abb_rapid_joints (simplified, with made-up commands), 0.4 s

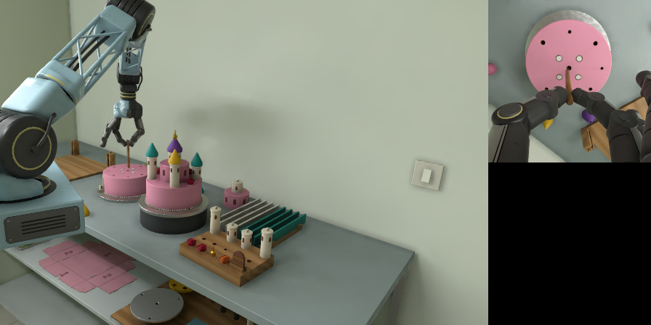R joints -29 51 38 82 -32 58 -86, 527 626 224, -2 3 -100, -94 35 3, 2, tips 0 -14 175, 30 95 176, 0 11 178, -30 94 176. Torso joints 654. Base. Camera -15 -955 658, 56 77 -29, 82 -57 6
MoveAbsJ [-29.5,50.7,38.3,81.6,-31.9,58.3,-85.7], v10, fine, tool0;
g_MoveTo 2.3;
Set_thumb [0.0,-14.3,175.4];
Set_index [30.3,94.6,176.1];
Set_middle [0.0,11.4,177.6];
Set_ring [-30.3,94.0,176.0];
Set_torso [654.0];
Set_base [0.0,0.0,0.0];

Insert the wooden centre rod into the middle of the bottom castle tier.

MoveAbsJ [-29.5,51.5,38.5,81.3,-31.5,58.7,-86.0], v30, fine, tool0;
g_MoveTo 0.0;
Set_thumb [0.0,6.6,165.7];
Set_index [30.3,95.3,176.1];
Set_middle [0.0,-19.6,159.7];
Set_ring [-30.3,94.0,175.9];
